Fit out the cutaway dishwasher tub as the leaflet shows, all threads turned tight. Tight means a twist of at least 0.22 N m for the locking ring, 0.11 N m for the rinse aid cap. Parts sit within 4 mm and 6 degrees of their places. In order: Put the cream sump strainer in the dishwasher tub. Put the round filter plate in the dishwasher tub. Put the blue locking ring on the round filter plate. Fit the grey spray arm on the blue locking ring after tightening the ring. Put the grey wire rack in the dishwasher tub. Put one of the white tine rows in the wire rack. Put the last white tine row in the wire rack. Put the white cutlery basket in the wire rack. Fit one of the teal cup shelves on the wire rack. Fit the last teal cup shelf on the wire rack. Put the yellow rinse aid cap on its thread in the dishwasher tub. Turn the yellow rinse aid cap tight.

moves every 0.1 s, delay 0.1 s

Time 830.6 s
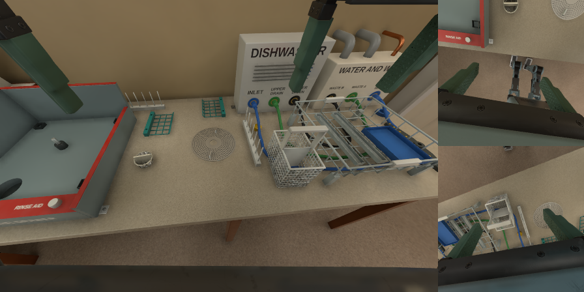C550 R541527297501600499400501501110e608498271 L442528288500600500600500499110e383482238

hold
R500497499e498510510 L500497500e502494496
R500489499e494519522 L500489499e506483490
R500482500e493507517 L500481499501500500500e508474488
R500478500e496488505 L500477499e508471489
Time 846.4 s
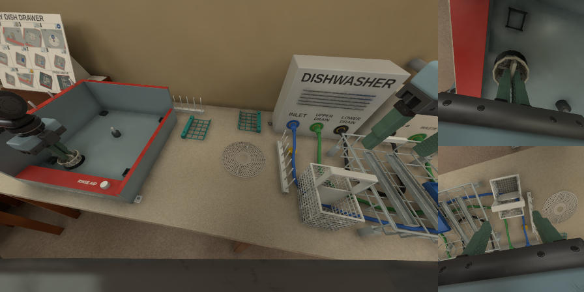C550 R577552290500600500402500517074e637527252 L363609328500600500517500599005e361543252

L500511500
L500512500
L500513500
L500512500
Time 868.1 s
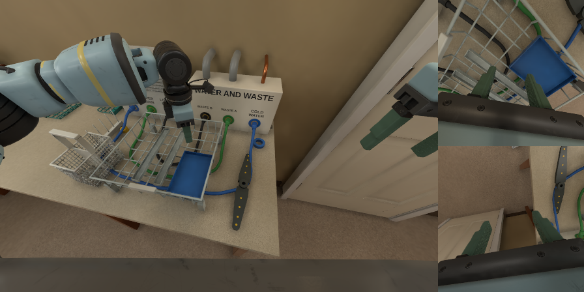C550 R577552291499600500402500517074e636527252 L474588335500600500530500405053e408534296

hold
hold
hold
hold
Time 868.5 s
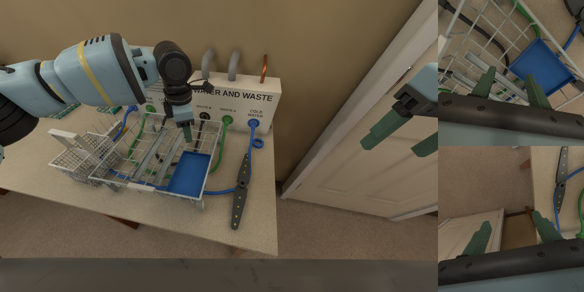C550 R577552291500600500402500517074e637527252 L474588335500600500530500405053e408534296

hold
L509500495
L519501489500501500500
L529503483
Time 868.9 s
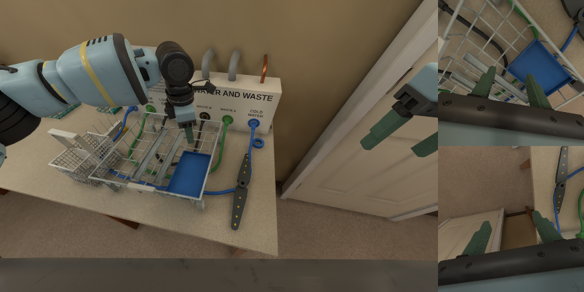C550 R577552291500600500402500517074e637527252 L477588334500600500530500405053e409534296

L537503478500501500500
L543503475500502500500e529497507
L546504473500502500500
L546508473500502500500
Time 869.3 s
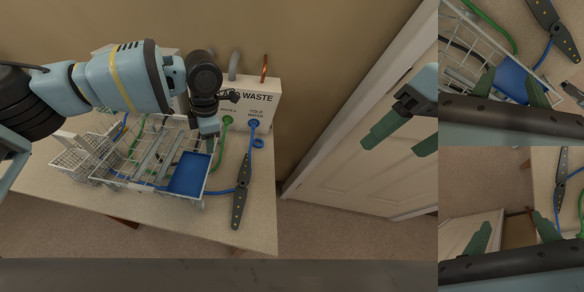C550 R577552291500600500402500517074e637527252 L494589324500600500527500404053e419533299

L545513474
L542519475500501499500
L538523478500502499500e533509501
L530523483e528510500
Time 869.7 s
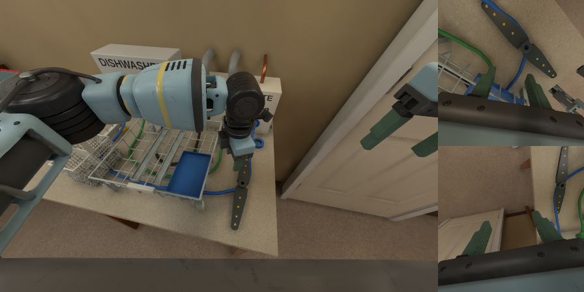C550 R577552291500600500402500517074e637527252 L513596312500600500525500403053e435536301

L521522488e522513500
L512521493e514513500
L506516496e508508500
L503509498
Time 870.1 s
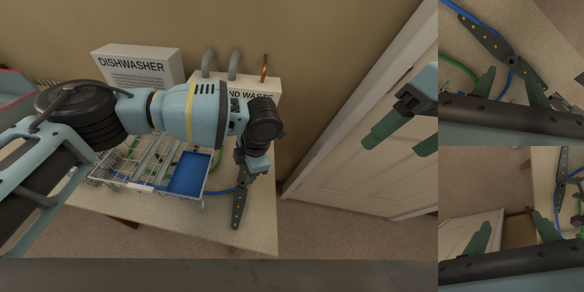C550 R577552290500600500402500517074e637527252 L521605307500600500524500403053e445541301

hold
hold
hold
L499511501
L498522501
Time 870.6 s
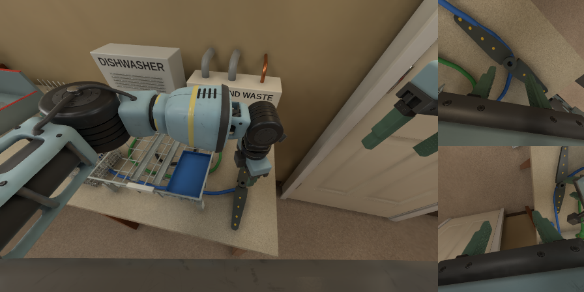C550 R577551290500600500402500517074e637527252 L522606307500600500524500403053e446542301

L498529502
L499530502500499501500
L500525500
L500517500
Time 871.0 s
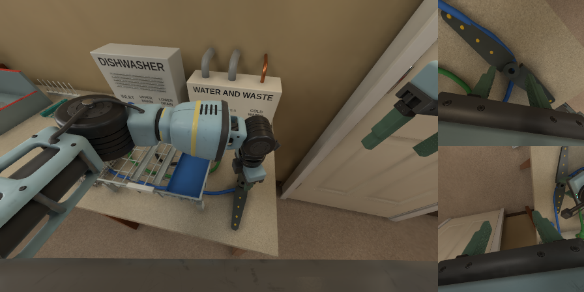C550 R577552290500600500402500517074e637527252 L521617308500600500525500403053e446548300

L500509500
hold
L500500500
hold
L500500500500500500468
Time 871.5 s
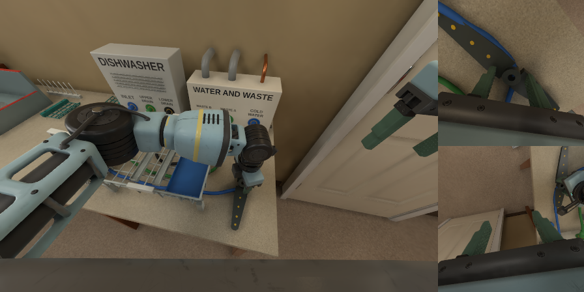C550 R577552290500600500402500517074e637527252 L521622308499600500525500403053e447551300

hold
hold
hold
hold
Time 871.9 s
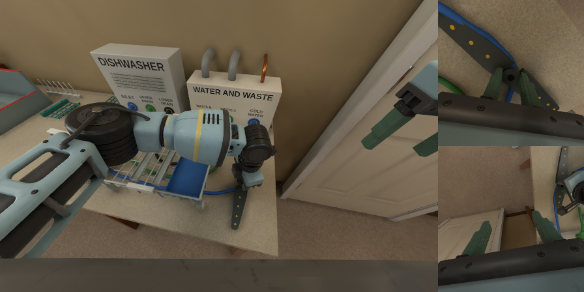C550 R577552290500600500402500517074e637527252 L521622308499600500525500403030e447551300

hold
R499501501 L500498500
R495507509 L499488500
R490514519 L498476499500498500500e496483501
R485521530500501500500 L494462498500494500500e492474502
R480528539 L489451496500490500500
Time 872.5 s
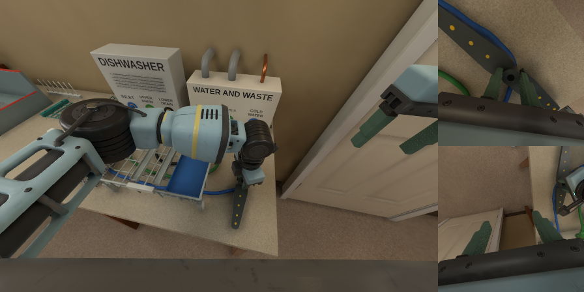C550 R575554293500600500402500517074e635527256 L521619307499600500526500403030e446548301

R477532544500501500500 L482447493500484500500
R476533546e476506533 L476446491500479500500
R475534546501501500500 L469449488500473500500
R475533546501501500500 L464455486500468500500
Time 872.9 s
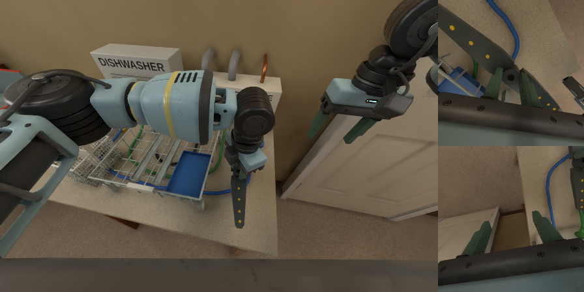C550 R565568313500600499402500519074e626530269 L514595305500600500548500412030e437535301

R476534546501501500500 L460464485500465500500e462476492
R476534547501501500500 L459470485500463500500e459477489
R476534547501501500500 L458474485500463500500e458479486
R476534546501501500500 L458477484500463500500
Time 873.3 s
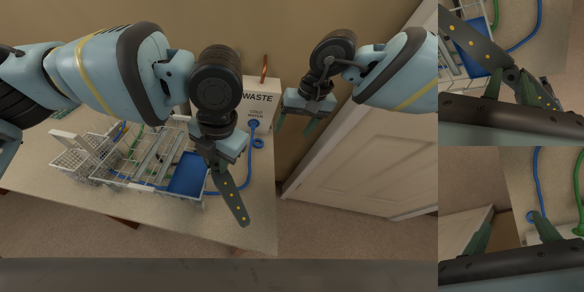C550 R555584333500600499402500520074e613536283 L497578299500600500585500447030e420525298

R477532543501501500500 L461477485500464500500
R480532538 L465480487500468500500
R486529528501501500500 L473485490500476500500
R492526517 L481490493500483500500
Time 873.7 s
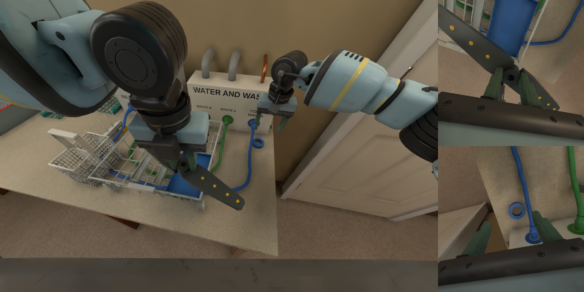C550 R545598352500600499402500522074e595542294 L480568292500600500600500498030e403518290

R496523509 L491494496500491500500
R499520504
R500512502 L500500500
hold
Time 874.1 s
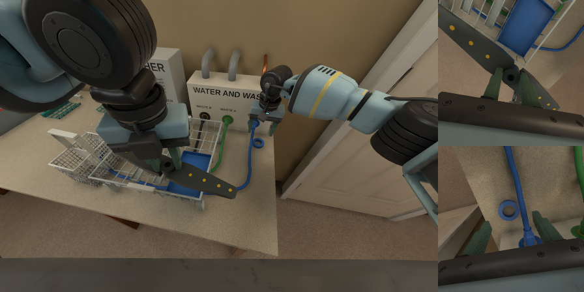C550 R543609357500600500403500523074e589548296 L475565290500600500599500514030e398516287

hold
hold
R502510502
R504522503
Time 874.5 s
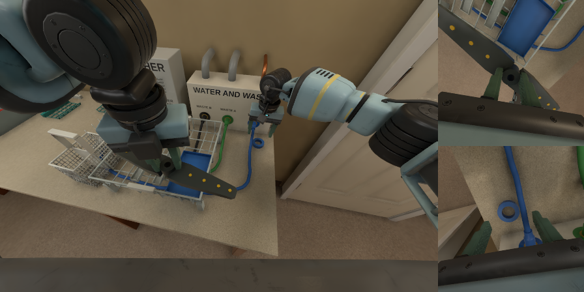C550 R543610357500600500403500522074e589548296 L475565290500600500599500514030e398516287

R505530503
R505530503
R503525501
R501518500
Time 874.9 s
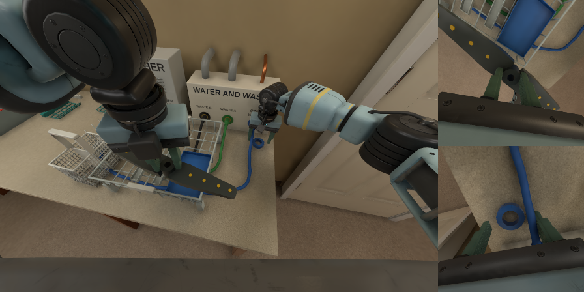C550 R545623358500600500403500522074e588554296 L475565290500600500599500513030e398516287

R500509500
hold
hold
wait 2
R500488499
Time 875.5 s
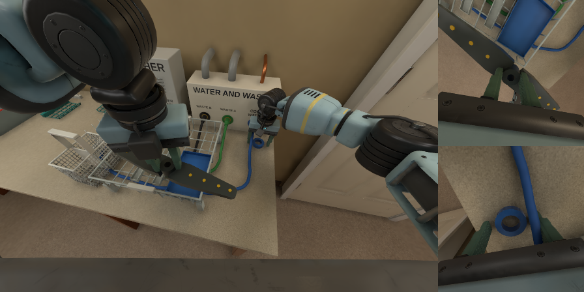C550 R545626358500600500403500522074e587556295 L475565290500600500599500513030e398516287

R499477497
R499470496500503500500
R500472495500508500500
R499478496500518500500
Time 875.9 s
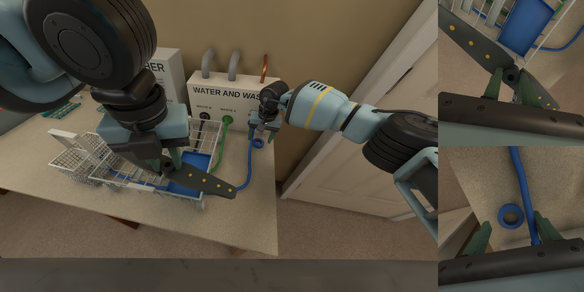C550 R544618357500600500403500524074e589552295 L475565290500600500599500513030e398516287

R499488497500527500500e503491500
R499494497499532500500e502494499
R500496498499535501500e501497500
R500497500500537501500
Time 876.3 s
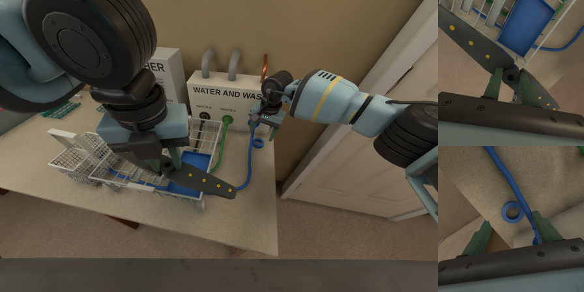C550 R544611356500600501415500552074e591548295 L475565290500600500599500513030e398516287

R501498501500537500500
R500499502500536500500
R504499506500538500500
R510499510501540500500
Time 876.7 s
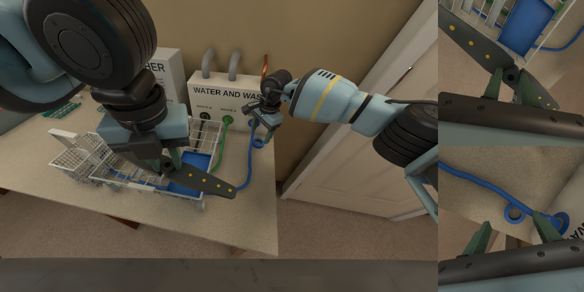C550 R542610355499600499459500591073e591548296 L475565290500600500599500513030e398516287

R515499513501539498500
R506501507500531500500
R499500503501523500500
R498499501501512499500
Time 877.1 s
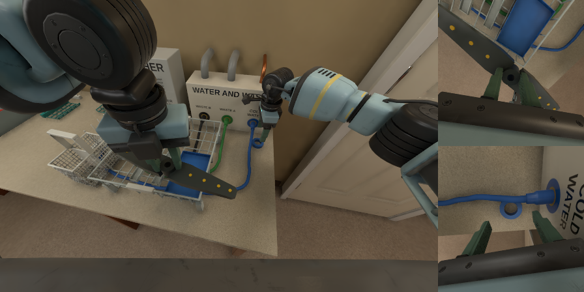C550 R544610358500600500511501599074e589548295 L474565290500600500599500513030e398516287

R500500500500504500500
hold
hold
R499511500
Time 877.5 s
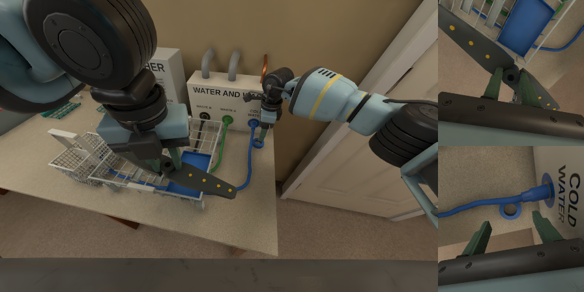C550 R545610358500600500523500597074e589549296 L475565290500600500599500513030e398516287

R500522499
R501529499
R501531499
R500526499
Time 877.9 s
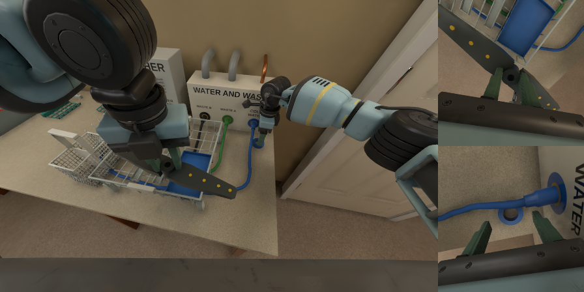C550 R545618358500600500522500597074e589553295 L475565290500600500599500513030e398516287

R500518500
R501508500
R501502500
hold
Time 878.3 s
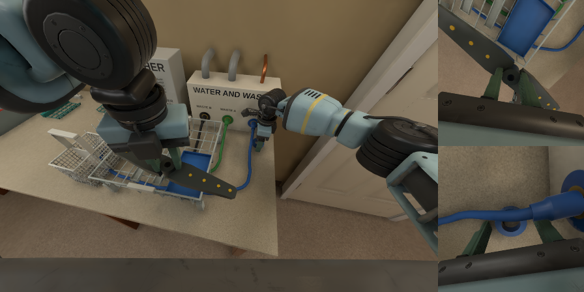C550 R545626358500600500522500598074e588557295 L475565290500600500599500513030e398516287

hold
R500500500500500499466
hold
R499500500500500500500
hold
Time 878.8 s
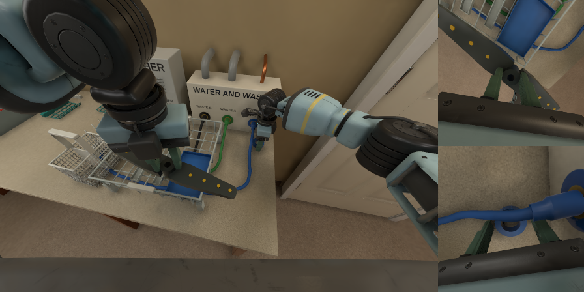C550 R545626358501600500522500598060e588557295 L475565290500600500599500513030e398516287

R500500500
hold
R500494500
R500483500
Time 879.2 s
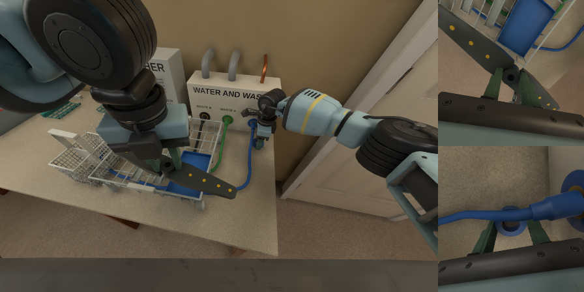C550 R545626358500600500522500598051e588557295 L475565290500600500599500513030e398516287

R500469500
R500457499
R500448500500498500500
R499444499500496500500
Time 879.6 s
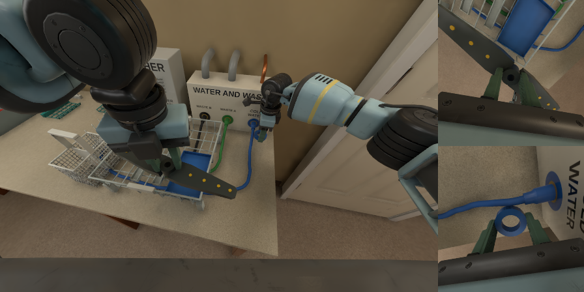C550 R545611358500600501522499598051e590551295 L475565290500600500599500513030e398516287

R500451498499488500500
R499466496499475500500
R499479496500468499500
R499488496500469499500
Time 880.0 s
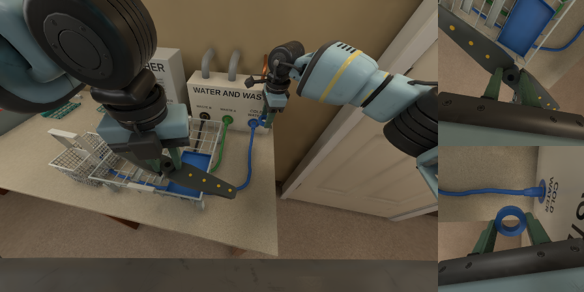C550 R545592357500600500495500600051e591541295 L475565290500600500599500513030e398516287

R498492496500471500500
R498494496500471500500e502494499
R499494496500468500500
R499495496500466500500
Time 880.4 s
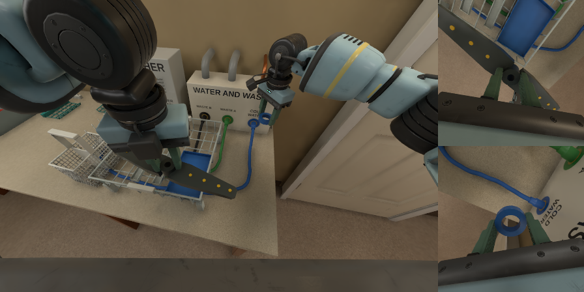C550 R544588355500600500451500587051e592538295 L475565290500600500599500513030e398516287

R498497495500465500500
R498497495500465500500
R498497496500464499500
R498497496500464499500
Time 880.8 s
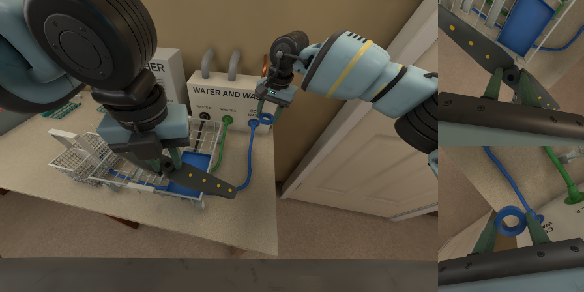C550 R543587353500600500417500555051e593538295 L475565290500600500599500513030e398516287

R498498495500464500500
R499499495500464500500
R499500495500466500500
R499499496500469500500
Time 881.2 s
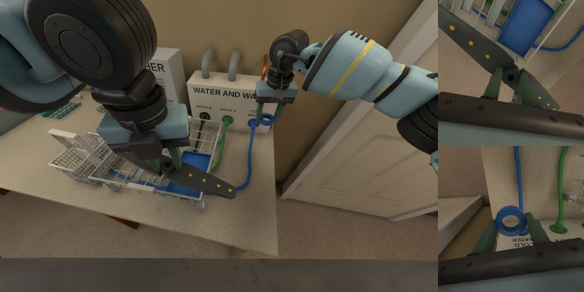C550 R543586351500600500400500503051e594538294 L475565290500600500599500513030e398516287

R499499497500478500500
R499500499500490500500
hold
R500500500
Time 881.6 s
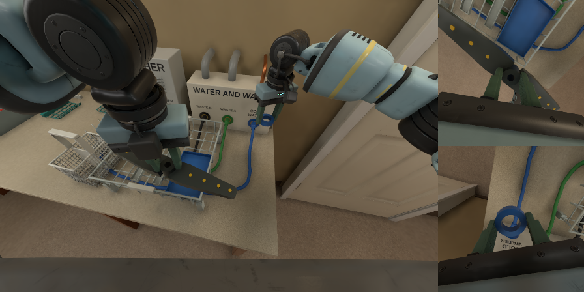C550 R542586350500600500404500471051e594538294 L475565290500600500599500513030e398516287

hold
B500501500
B501503501
B502505502
B503508504
B504512505
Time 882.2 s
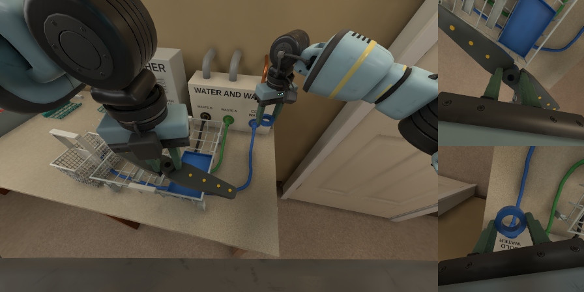C550 R542586350500600500404500471051e594538294 L474565290500600500599500513030e397516287

B505515506
B505517506
B506519507
B507522509
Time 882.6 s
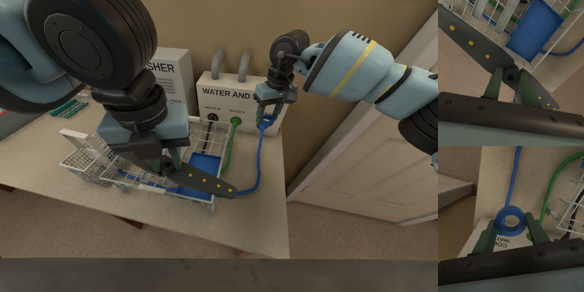C550 R542586350500600500404500471051e594538294 L475565290500600500599500513030e398516287

B508524510
B509526511
B509529511
B509531512
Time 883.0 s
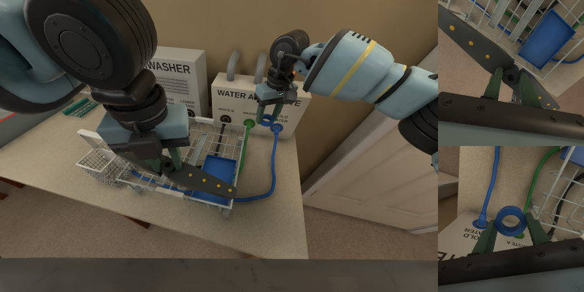C550 R542586350500600500404500471051e594538294 L475565290500600500599500513030e398516287

B510532513
B511534514
B512536514
B512537514
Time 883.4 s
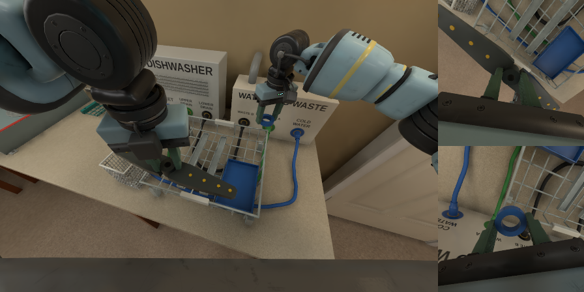C550 R542586350500600500404500471051e592538295 L475565290500600500599500513030e396516287

B512537515
B512537516
B512538516
B512539515
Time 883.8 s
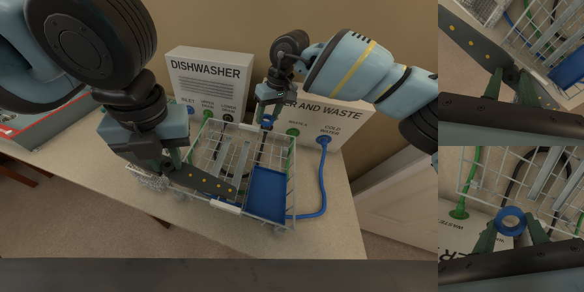C550 R542586350500600500404500471051e592538295 L475565290500600500599500513030e395516287

B512540515
B512539516
B512539516
B512538515
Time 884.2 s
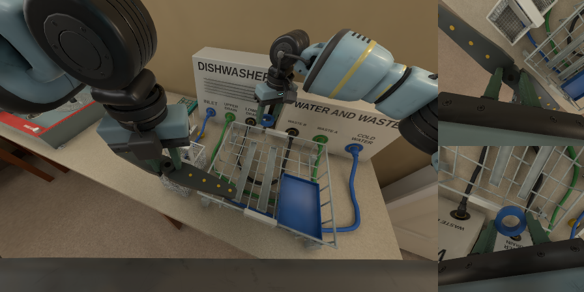C550 R542586350500600500404500471051e594538294 L475565290500600500599500513030e398516287

B512537515
B512536515
B512536514
B511534513
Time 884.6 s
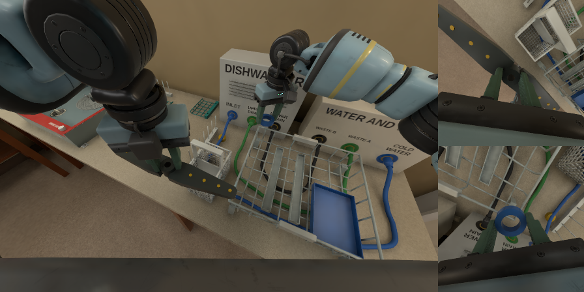C550 R542586350500600500404500471051e594538294 L475565290500600500599500513030e398516287

B510532513
B509530512
B509529511
B509527510
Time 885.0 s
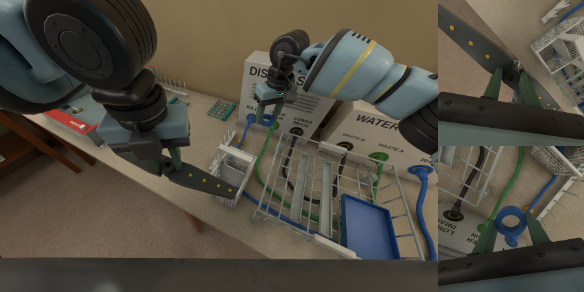C550 R542586350500600500404500471051e594538294 L475565290500600500599500513030e398516287

B508524510
B507521509
B506519508
B505517507
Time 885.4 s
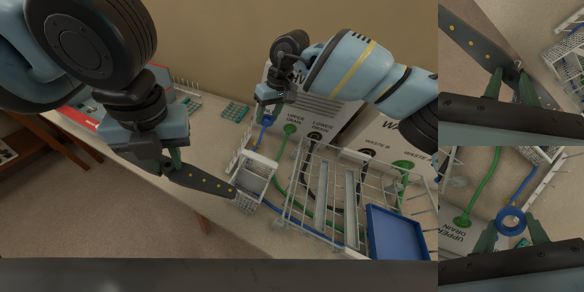C550 R542586350500600500404500471051e593538294 L475566290500600500599500513030e397516287

B505514506
B504511504
B503508503
B502506502
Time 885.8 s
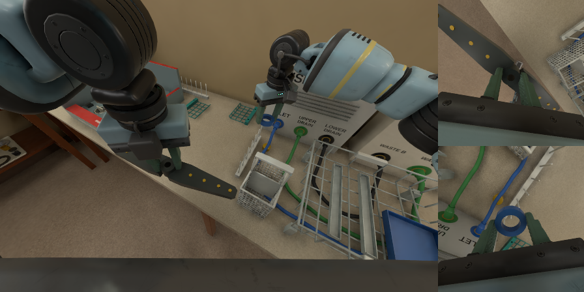C550 R542586350500600500404500471051e595538294 L475566290500600500599500513030e398516287

hold
B502503502
B508509505
B516517509
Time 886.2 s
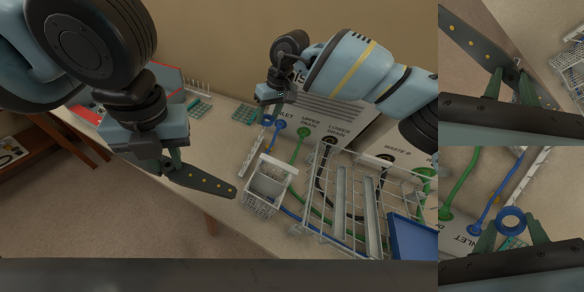C550 R542586350500600500404500471051e594538294 L475565290500600500599500513030e398516287

B522524512
B526529514
B528531516
B527531516
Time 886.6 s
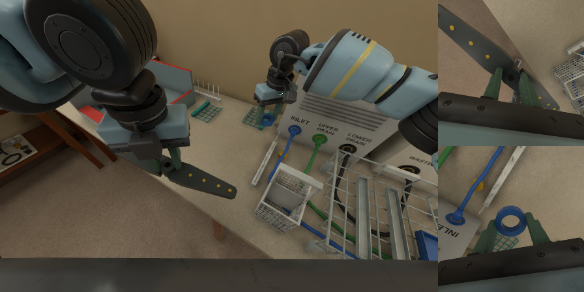C550 R542586350500600500404500471051e592538296 L474565290500600500599500514030e396516288

B524528514
B520523511
B514515508
B507507504
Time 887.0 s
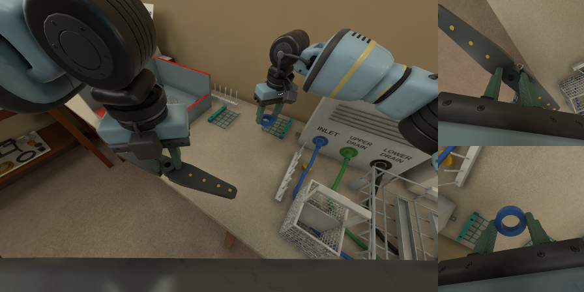C550 R542586350500600500404500471051e593538295 L475566290500600500599500513030e397516287

hold
hold
B501501501
B502502501
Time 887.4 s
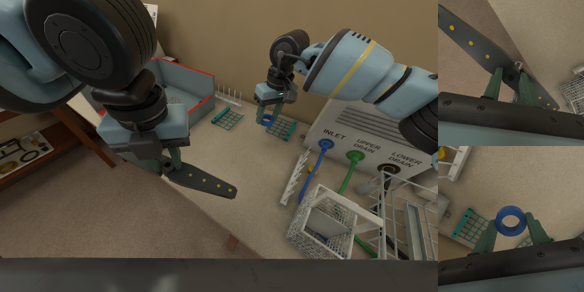C550 R542586350500600500404500471051e594538294 L475565290500600500599500513030e398516287

B503503502
B504504502
B504505502
B504505502
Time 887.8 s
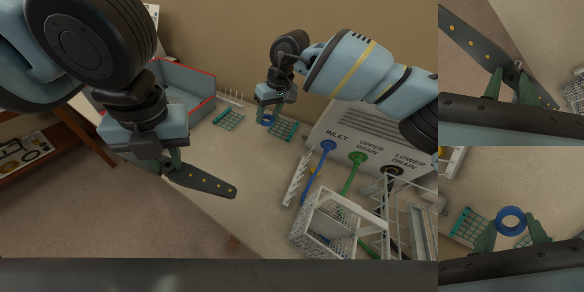C550 R542586350500600500404500471051e594538294 L475565290500600500599500513030e398516287

B505505503
B505505503
B506506503
B506507503
